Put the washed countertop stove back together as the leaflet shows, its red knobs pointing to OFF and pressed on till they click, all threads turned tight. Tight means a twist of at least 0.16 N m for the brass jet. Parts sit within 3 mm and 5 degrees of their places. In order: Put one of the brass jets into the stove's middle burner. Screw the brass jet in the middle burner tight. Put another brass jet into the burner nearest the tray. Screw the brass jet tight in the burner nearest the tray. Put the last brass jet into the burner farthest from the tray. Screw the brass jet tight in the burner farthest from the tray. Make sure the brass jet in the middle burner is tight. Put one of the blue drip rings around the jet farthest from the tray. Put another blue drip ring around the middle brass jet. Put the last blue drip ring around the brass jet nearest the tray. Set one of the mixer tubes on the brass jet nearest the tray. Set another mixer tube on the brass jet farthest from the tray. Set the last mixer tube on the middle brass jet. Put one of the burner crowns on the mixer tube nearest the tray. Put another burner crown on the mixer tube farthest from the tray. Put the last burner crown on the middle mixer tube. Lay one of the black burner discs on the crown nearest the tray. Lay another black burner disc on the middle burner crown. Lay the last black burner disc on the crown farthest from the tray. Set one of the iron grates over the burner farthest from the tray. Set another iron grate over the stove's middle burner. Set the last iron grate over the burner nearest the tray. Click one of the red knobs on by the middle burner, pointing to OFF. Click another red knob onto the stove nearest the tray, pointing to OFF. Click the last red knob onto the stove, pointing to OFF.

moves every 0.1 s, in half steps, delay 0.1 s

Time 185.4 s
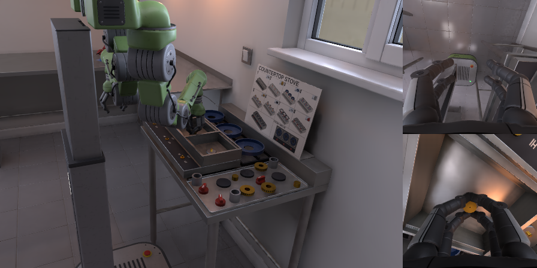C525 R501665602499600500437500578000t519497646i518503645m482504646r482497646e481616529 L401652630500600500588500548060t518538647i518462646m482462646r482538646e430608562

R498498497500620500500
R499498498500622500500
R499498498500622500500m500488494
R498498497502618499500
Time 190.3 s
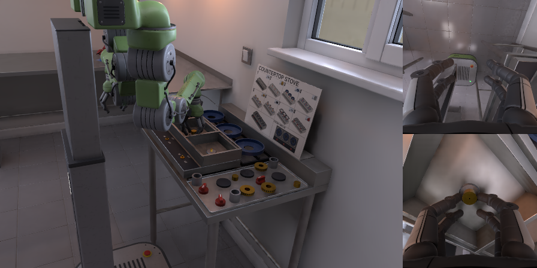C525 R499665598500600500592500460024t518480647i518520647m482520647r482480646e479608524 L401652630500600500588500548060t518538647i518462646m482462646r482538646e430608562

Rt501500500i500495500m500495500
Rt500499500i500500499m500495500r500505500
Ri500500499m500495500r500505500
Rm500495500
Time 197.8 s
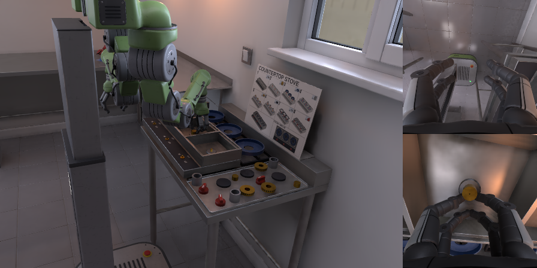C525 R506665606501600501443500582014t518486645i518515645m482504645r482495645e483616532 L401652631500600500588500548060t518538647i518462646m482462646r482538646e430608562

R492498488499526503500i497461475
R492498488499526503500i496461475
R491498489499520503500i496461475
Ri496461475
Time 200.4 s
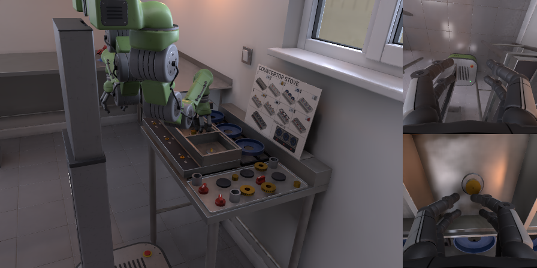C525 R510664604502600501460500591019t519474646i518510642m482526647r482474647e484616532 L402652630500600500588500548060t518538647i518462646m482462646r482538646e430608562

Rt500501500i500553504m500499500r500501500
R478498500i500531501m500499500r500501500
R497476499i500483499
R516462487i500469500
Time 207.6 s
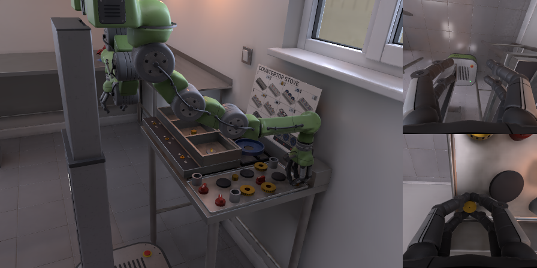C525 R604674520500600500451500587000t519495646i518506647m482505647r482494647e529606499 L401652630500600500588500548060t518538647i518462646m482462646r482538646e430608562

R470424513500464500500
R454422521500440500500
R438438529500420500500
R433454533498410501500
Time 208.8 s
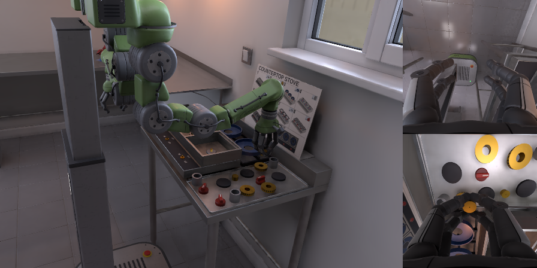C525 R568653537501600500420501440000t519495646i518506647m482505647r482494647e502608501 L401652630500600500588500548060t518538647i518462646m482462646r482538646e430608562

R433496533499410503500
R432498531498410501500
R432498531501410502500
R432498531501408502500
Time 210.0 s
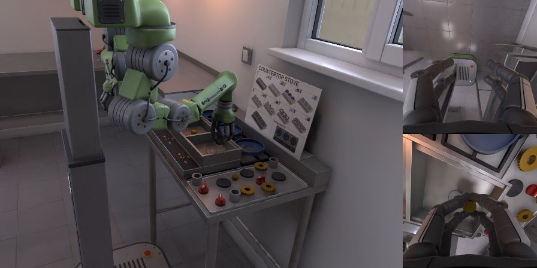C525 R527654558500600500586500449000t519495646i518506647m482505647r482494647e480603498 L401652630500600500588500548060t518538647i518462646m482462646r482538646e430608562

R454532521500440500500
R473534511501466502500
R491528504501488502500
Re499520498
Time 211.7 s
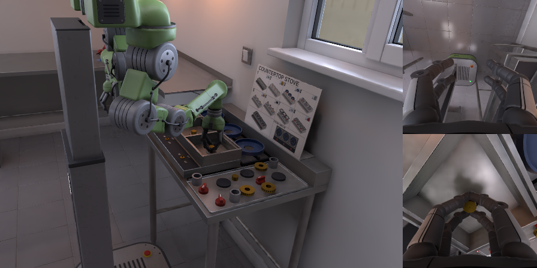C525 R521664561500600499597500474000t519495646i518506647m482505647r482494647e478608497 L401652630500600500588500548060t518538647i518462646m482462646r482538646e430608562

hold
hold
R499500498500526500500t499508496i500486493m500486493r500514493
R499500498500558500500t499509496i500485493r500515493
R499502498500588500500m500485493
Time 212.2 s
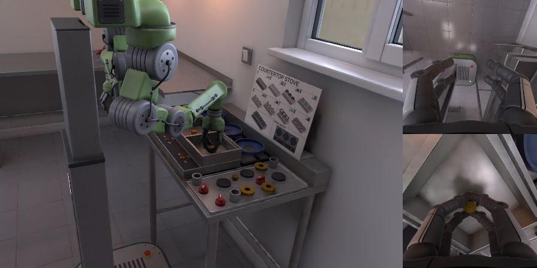C525 R520664561499600500593500463000t519495646i518506647m482505647r482494647e478609497 L401652630500600500588500548060t518538647i518462646m482462646r482538646e430608562

R498502497500606500500
R498500497500614500500
R499500498500618500500
R498500497500618500500
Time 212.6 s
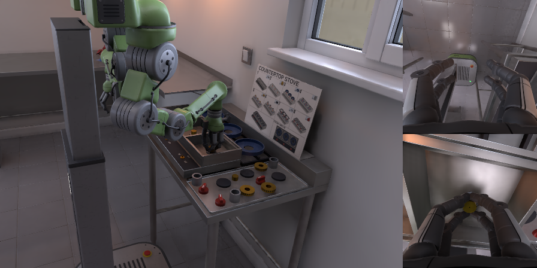C525 R520664561499600500543500410000t519495647i518506647m482505647r482494647e478612497 L401652630500600500588500548060t518538647i518462646m482462646r482538646e430608562

R496500498500618500500
R497502499500618500500
R497502499500616500500
R497500499500616500500
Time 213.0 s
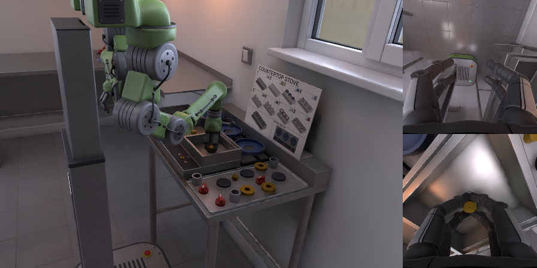C525 R520665561500600501461501408000t519494647i518506647m482505647r482494647e478617497 L401652630500600500588500548060t518538647i518462646m482462646r482538646e430608562

R497500499500618500500
R497500499500618500500
R497500499500618500500
R499500498500618500500
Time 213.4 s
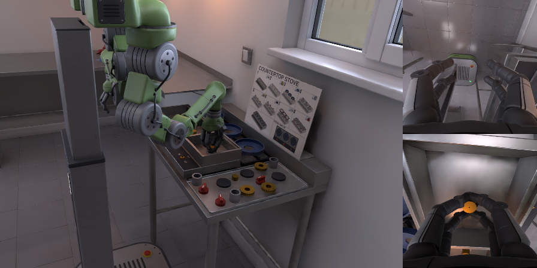C525 R520665561501600501402501478000t519494647i518506646m482505647r482494647e478621498 L401652630500600500588500548060t518538647i518462646m482462646r482538646e430608562

R499502498500618500500
R499500498500616500500
R499500498501616502500
R499502498501618502500
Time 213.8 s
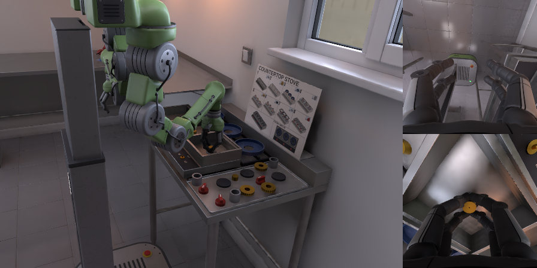C525 R520665561501600500418501558000t519494647i518506646m482505647r482494647e479624499 L401652630500600500588500548060t518538647i518462646m482462646r482538646e430608562

R499500498500618500500
R499500498498618501500
R499500498500618500500e502502503
R499500498500618500500
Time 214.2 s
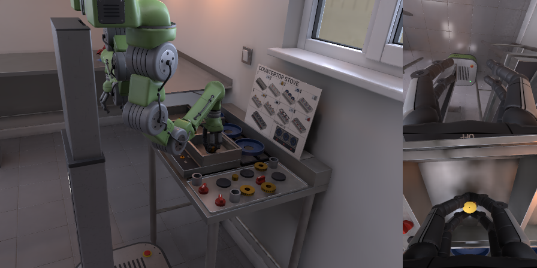C525 R520665561500600499479501598000t519494647i518506646m482505647r482494647e480626500 L401652630500600500588500548060t518538647i518462646m482462646r482538646e430608562

R499500498500616500500e500498500
R499500498501616502500e501500502
R499500498502614499500e500500500
R499500498502600499500
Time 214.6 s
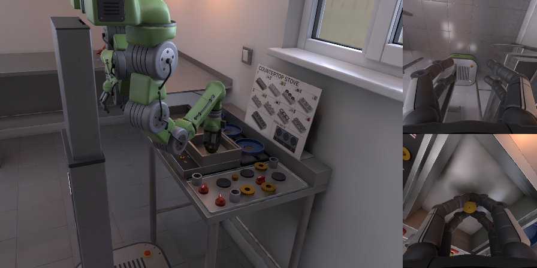C525 R520665561500600499558501582000t518494647i518506646m482505647r482494647e480626500 L401652630500600500588500548060t518538647i518462646m482462646r482538646e430607561

R498500497500578500500m500486493
R499500498500544500500t500505497i500492496m500491496r500509496
R499500498500516500500t500496499i500502498m500502498r500498498
Rt500490500i500509500m500510500r500491500
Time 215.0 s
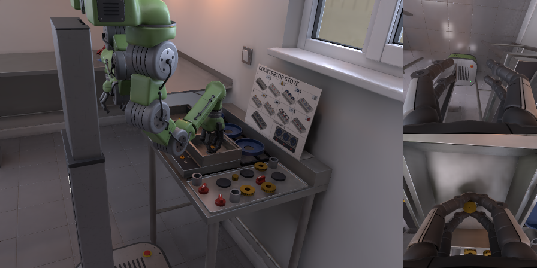C525 R521665561500600499588500547000t519494647i518506646m482505647r482494647e480627500 L401652630500600500588500548060t518538647i518462646m482462646r482538646e430607561

Ri500510500m500510500r500490500
Rt500493501i500510501m500509501r500491501
Ri500505500r500496500
Ri500502500
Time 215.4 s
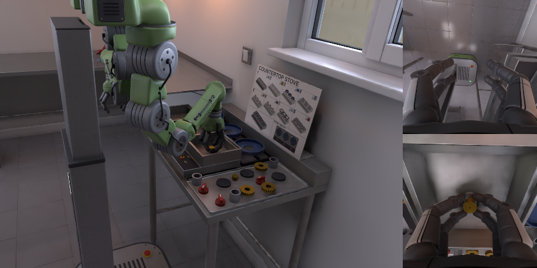C525 R520665561500600499588500547015t519485647i518516646m482515647r482485647e480627500 L401652630500600500588500548060t518538647i518462646m482462646r482538646e430607561

R499500498500496500500
R499500498500472500500
R499500498500442500500
R499498498500412500500
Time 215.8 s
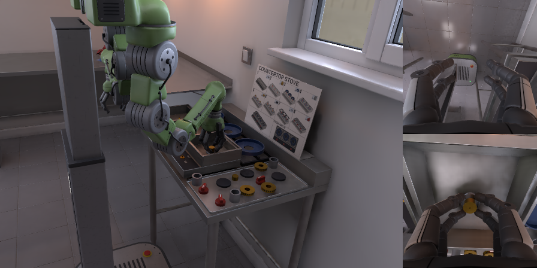C525 R520665561500600499581501558016t519484647i518516646m482516647r482484646e480627500 L401652630500600500588500548060t518538647i518462646m482462646r482538646e430607561

R499498498500392500500
R498498497500382500500
R499498498500380500500
R499498498500380500500
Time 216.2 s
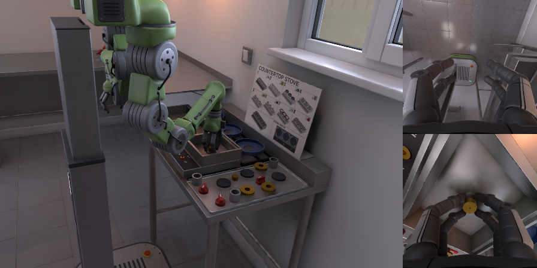C525 R520665561500600499518501598016t519484647i518516646m482516647r482484646e479624499 L401652630500600500588500548060t518538647i518462646m482462646r482538646e430607561

R499500498500380500500
R499500498500382500500
R499500498500382500500
R499498498501380502500
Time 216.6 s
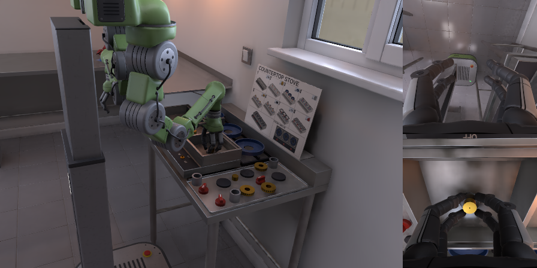C525 R520665561501600500437501578016t519484647i518516646m482516647r482484646e479621499 L401652630500600500588500548060t518538647i518462646m482462646r482538646e430607561

R499498498500380500500
R499500498500380500500
R499500498500380500500
R499498498500380500500
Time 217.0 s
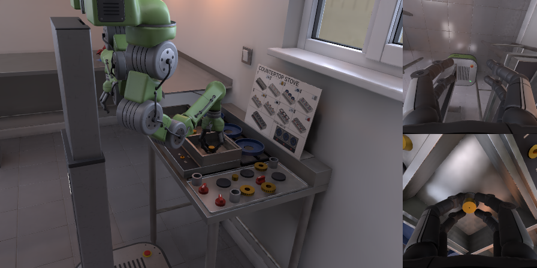C525 R520665561500600500400500503016t519484647i518516646m482516647r482484646e479618498 L401652630500600500588500548060t518538647i518462646m482462646r482538646e430607561

R499498498502382499500
R499500498500382500500
R501498497500380500500
R499498498500380500500
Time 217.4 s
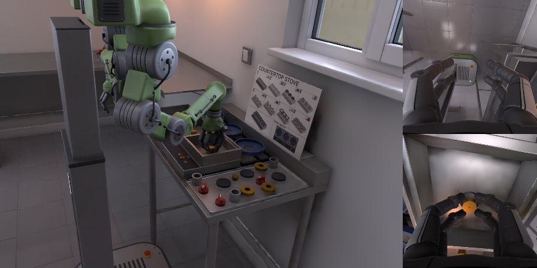C525 R520665561500600500432500427016t519484647i518516646m482516647r482484646e478614497 L401652630500600500588500548060t518538647i518462646m482462646r482538646e430607561

R499498498500380500500
R499500498500380500500
R499500498501380502500
R499498498503380501500
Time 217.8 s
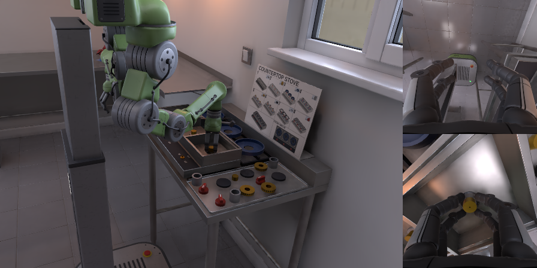C525 R520665561500600500511500401016t519484647i518516646m482516647r482484646e478611497 L401652630500600500588500548060t518538647i518462646m482462646r482538646e430607561

R499498498502380499500
R499498498500382500500
R499500498500384500500
R501500497500400500500
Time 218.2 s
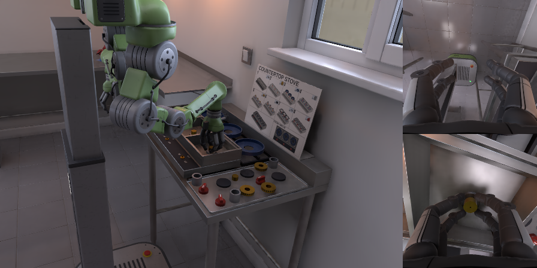C525 R520665561499600500587500451016t519484647i518516646m482516647r482484646e478607497 L401652630500600500588500548060t518538647i518462646m482462646r482538646e430607561

R501500497500422500500t500504500i500498501m500497500r500502501
R499498498500454500500t500506500i500496501m500495500r500504501
Ri500496500m500495500r500505500
Rt500506500i500494500m500495500r500506500
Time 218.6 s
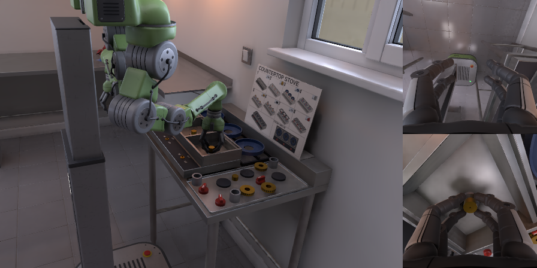C525 R520665561500600499599500487010t519488647i518515647m482514647r482486647e478606497 L401652630500600500588500548060t518538647i518462646m482462646r482538646e430607561

R499500498t500506500i500494500m500494500r500506500
Rt500506500i500495500r500506500
Ri500494500m500494500r500506500
Rt500502498i500497498m500497498r500503498
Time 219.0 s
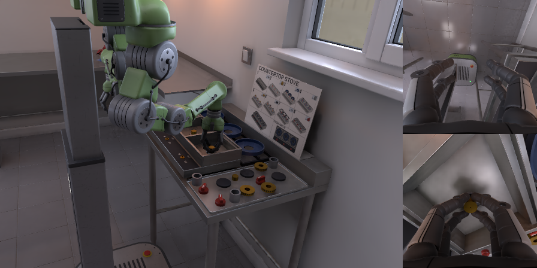C525 R520665561500600499599500487000t519494647i518509647m482509647r482493647e478606497 L401652630500600500588500548060t518538647i518462646m482462646r482538646e430607561

Rt500505497i500492496m500492496r500507496
Rt500507496i500490495m500490495r500509495
hold
R499498498500504500500
R499498498500528500500
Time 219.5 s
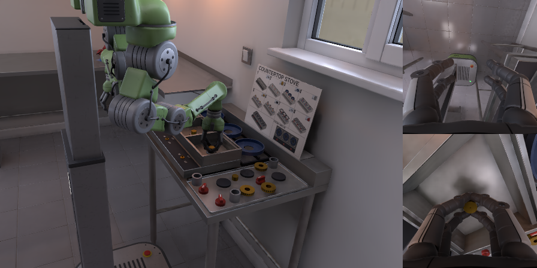C525 R520665561500600499599500486000t519495646i518508646m482507646r482494646e478606497 L401652630500600500588500548060t518538647i518462646m482462646r482538646e430607561

R499498498500558500500
R499498498502588499500
R499498498502608499500i500491496m500490496r500508496
R499498498500616500500t499508496i500490495m500489495r500510495
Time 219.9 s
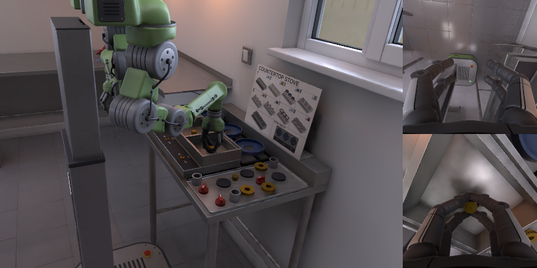C525 R520665561500600500582500443000t519495646i518507646m482507646r482495646e478609497 L401652630500600500588500548060t518538647i518462646m482462646r482538646e430607561

R500500500500618500500i500488494m500488494r500511494
R499500498500620500500t500509496m500487494r500512494
R499498498500620500500t500509496
R499498498500620500500r500511495
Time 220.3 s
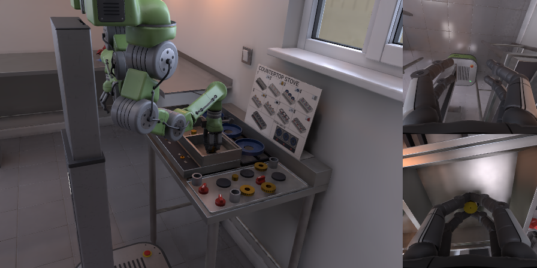C525 R520665561500600500511500401000t519495646i518507646m482507646r482495645e478613497 L401652630500600500588500548060t518538647i518462646m482462646r482538646e430607561

R499498498500618500500
R499500498500618500500
R499498498500618500500
R499498498500620500500
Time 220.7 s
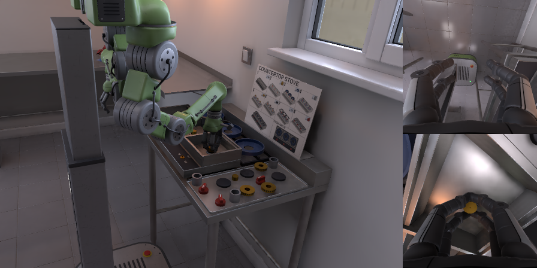C525 R521665561500600501433500426000t519498645i518504645m482504645r482497645e478617498 L401652630500600500588500548060t518538647i518462646m482462646r482538646e430607561

R499498498500620500500r500510495
R499498498500620500500i500491496
R499498498500618500500
R499498498500618500500
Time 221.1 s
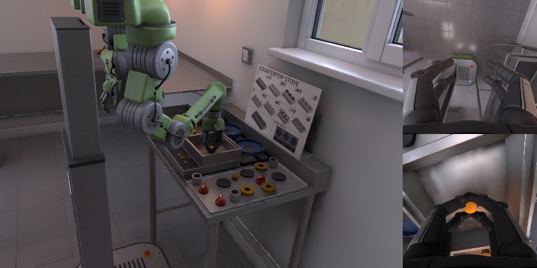C525 R520665561500600501400500502000t519498645i518503645m482504645r482497645e479620498 L401652630500600500588500548060t518538647i518462646m482462646r482538646e430607561

R499498498500620500500i500491496
R499498498500620500500
R499498498500618500500
R499498498500618500500
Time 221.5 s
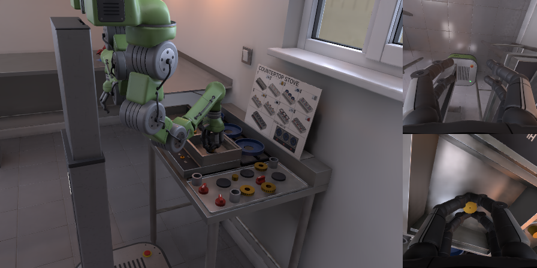C525 R520665561501600500436501577000t519498645i518503645m482505646r482498645e479624499 L401652630500600500588500548060t518538647i518462646m482462646r482538646e430607561

R499498498500618500500
R499498498500620500500
R499498498500620500500e502508503
R499498498500620500500e501502502
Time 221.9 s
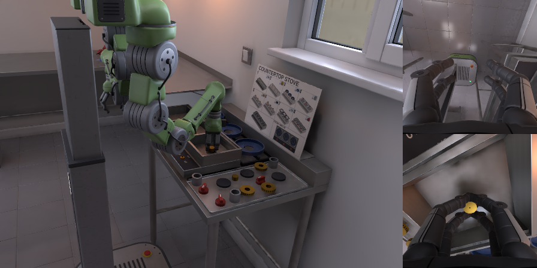C525 R520665561500600499516501599000t519497645i518503645m482505645r482498645e480626500 L401652630500600500588500548060t518538647i518462646m482462646r482538646e430607561

R498498497500616500500e500498500
R498498497502600499500e500498500
R499498498502578499500
R499498498500544500500t499502498i500496497m500494496r500504497
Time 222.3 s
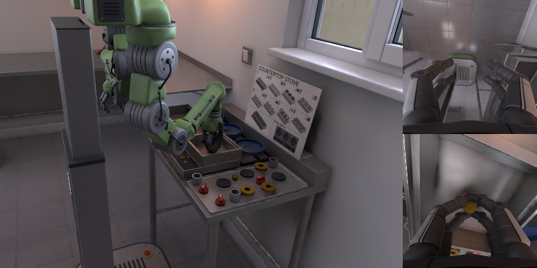C525 R520665561500600499579500561000t519498645i518503645m482505646r482498645e480627500 L401652630500600500588500548060t518538647i518462646m482462646r482538646e430607561

R499498498500516500500t499493500i500505500m500504499r500494500
Rt499487501i500512502m500510501r500487502
Rt499486502i500514503m500512502r500486503
Rt500489502i500514503m500512503r500486503
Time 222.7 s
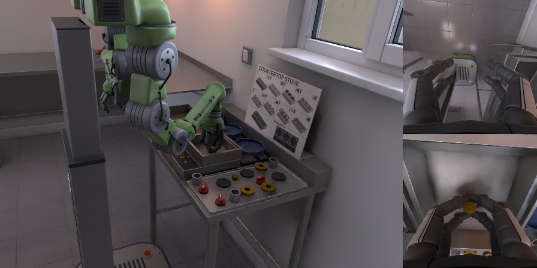C525 R520665561500600499587500550003t518489646i518509645m482510645r482491645e480627500 L401652630500600500588500548060t518538647i518462646m482462646r482538646e430607561

Rt500496501i500507501m500506501r500493501
Rt501500500i500501500m500501500r500498500
R499500498500496500500t500502500r500501500
R499500498500472500500
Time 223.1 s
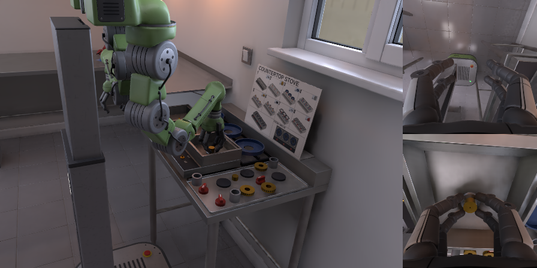C525 R520665561500600499586500550018t519483647i518518647m482517647r482482647e480627500 L401652630500600500588500548060t518538647i518462646m482462646r482538646e430607561

R499498498500442500500
R499498498500412500500
R499498498500392500500
R499498498501382502500
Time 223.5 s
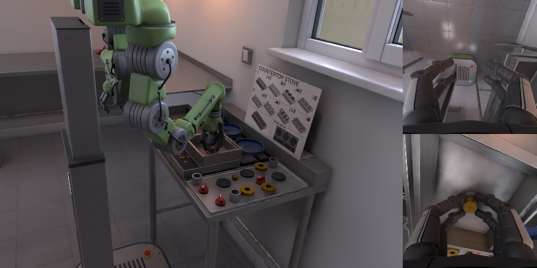C525 R520665561500600499545500589016t518484647i518516647m482517647r482483647e480625500 L401652630500600500588500548060t518538647i518462646m482462646r482538646e430607561

R499498498500382500500
R501498497500382500500
R499498498500380500500
R499500498500380500500
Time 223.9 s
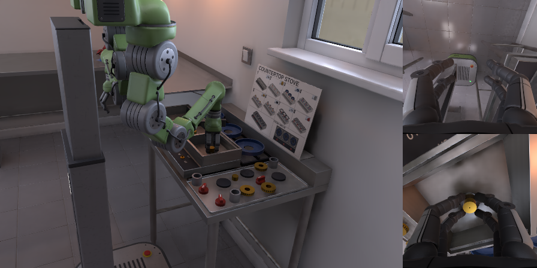C525 R520665561500600500473501596016t518484647i518516647m482517647r482483647e479622499 L401652630500600500588500548060t518538647i518462646m482462646r482538646e430607561

R499500498500380500500
R499500498500380500500
R499498498500380500500
R499498498500380500500
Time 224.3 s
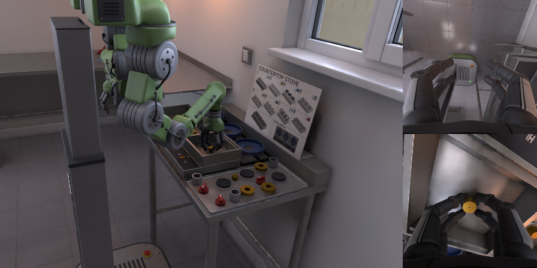C525 R520665561500600500405500532016t518484647i518516647m482517647r482483647e479619498 L401652630500600500588500548060t518538647i518462646m482462646r482538646e430607561

R501498497502380499500
R499500498502382499500
R499500498500380500500
R499498498500380500500
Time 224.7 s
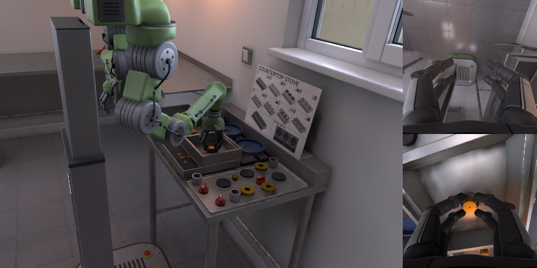C525 R520665561500600500414500449016t518484647i518516647m482517647r482483647e478616497 L401652630500600500588500548060t518538647i518462646m482462646r482538646e430607561

R499498498500380500500
R499500498500380500500
R499500498500380500500
R499500498500382500500
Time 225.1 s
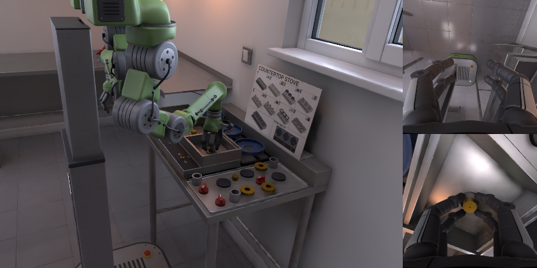C525 R520665561500600500472500404016t518484647i518516647m482517647r482483647e478612497 L401652630500600500588500548060t518538647i518462646m482462646r482538646e430607561

R501498497502382499500
R499498498500380500500
R499498498500380500500
R500498500500380500500
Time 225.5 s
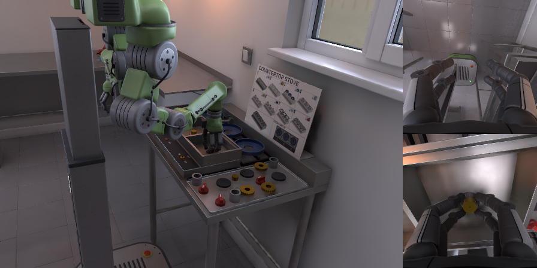C525 R520665561500600500554500416016t518484647i518516647m482517647r482483647e478608497 L401652630500600500588500548060t518538647i518462646m482462646r482538646e430607561

R499500498501384502500
R499500498501400502500
R501498497502422499500t500504500i500497500m500497500r500504500
R499498498502454499500t500506500i500495500m500495500r500506500
